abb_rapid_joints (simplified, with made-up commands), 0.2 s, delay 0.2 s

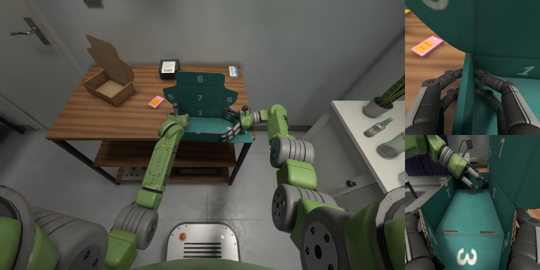R joints 14 30 33 8 112 -120 19, 598 -89 840, 1 96 -27, 100 -1 0, 126, tips 19 -89 135, 18 72 145, -18 72 147, -18 -87 138. L joints -13 -22 58 65 2 -60 122, 643 117 831, 79 1 -61, 0 -100 -2, 13, tips 18 8 145, 18 -21 146, -18 -21 146, -18 10 143. Torso joints 644. Base. Head 0 56. Camera 104 -1 1478, 56 0 -83, 0 -100 0
T_ROB_R: MoveAbsJ [14.4,30.5,32.9,8.1,111.6,-120.5,19.3], v10, fine, tool0;
T_ROB_R: g_MoveTo 126.1;
T_ROB_R: Set_thumb [18.7,-88.5,135.4];
T_ROB_R: Set_index [18.4,71.8,144.9];
T_ROB_R: Set_middle [-18.4,71.8,146.6];
T_ROB_R: Set_ring [-18.4,-87.2,138.1];
T_ROB_L: MoveAbsJ [-12.9,-22.0,58.4,65.2,2.1,-59.6,121.8], v10, fine, tool0;
T_ROB_L: g_MoveTo 12.5;
T_ROB_L: Set_thumb [18.5,8.0,145.2];
T_ROB_L: Set_index [18.4,-20.6,146.2];
T_ROB_L: Set_middle [-18.4,-21.0,145.7];
T_ROB_L: Set_ring [-18.4,10.4,142.9];
Set_torso [643.5];
Set_base [0.0,0.0,0.0];
Set_head [0.1,56.1];

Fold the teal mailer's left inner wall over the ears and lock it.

T_ROB_R: MoveAbsJ [15.0,32.5,30.8,7.6,111.6,-121.6,19.0], v50, fine, tool0;
T_ROB_R: Set_thumb [18.7,-71.5,143.4];
T_ROB_R: Set_index [18.4,55.8,148.9];
T_ROB_R: Set_middle [-18.4,37.9,151.5];
T_ROB_R: Set_ring [-18.4,-52.3,149.1];
T_ROB_L: MoveAbsJ [-9.8,-21.7,60.6,64.7,10.9,-63.4,115.0], v80, fine, tool0;
T_ROB_L: g_MoveTo 14.0;
T_ROB_L: Set_thumb [18.5,8.5,145.1];
T_ROB_L: Set_index [18.4,-20.8,146.2];
T_ROB_L: Set_middle [-18.4,-21.7,144.7];
T_ROB_L: Set_ring [-18.4,10.8,142.7];
Set_base [0.1,0.0,0.0];
Set_head [0.2,56.1];
